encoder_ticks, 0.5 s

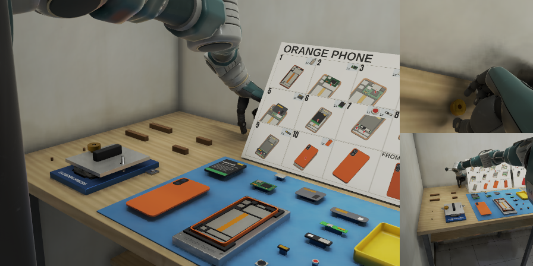R joints 55 67 -75 31 58 -58 82, 402 -783 35, -1 0 -100, -22 -97 0, 26, tips 15 18 125, 15 75 125, 6 43 74, -10 41 66, -21 39 59. Torso joints 747. Base. Camera -471 23 409, 77 -55 -31, -58 -81 1
2670,2806,1197,2405,2711,1383,2987,26,15,18,125,15,75,125,6,43,74,-10,41,66,-21,39,59,747,0,0,2048

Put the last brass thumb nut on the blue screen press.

2655,2775,1203,2356,2717,1409,2976,26,15,18,125,15,75,125,6,43,75,-10,41,66,-21,39,59,747,0,0,2048
